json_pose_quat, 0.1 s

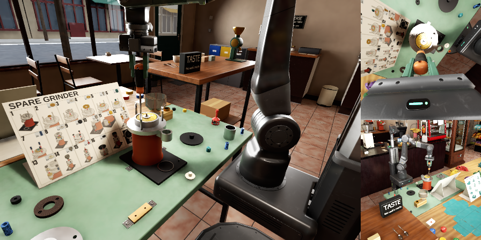R 476 178 363, 0 0 -100, -85 -52 0, 31. Base. Camera -53 606 515, 56 -71 -43, -77 -64 5
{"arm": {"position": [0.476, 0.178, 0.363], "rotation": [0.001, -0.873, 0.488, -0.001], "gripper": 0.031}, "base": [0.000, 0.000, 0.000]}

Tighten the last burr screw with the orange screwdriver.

{"arm": {"position": [0.474, 0.178, 0.361], "rotation": [0.000, -0.726, 0.688, -0.001], "gripper": 0.022}}
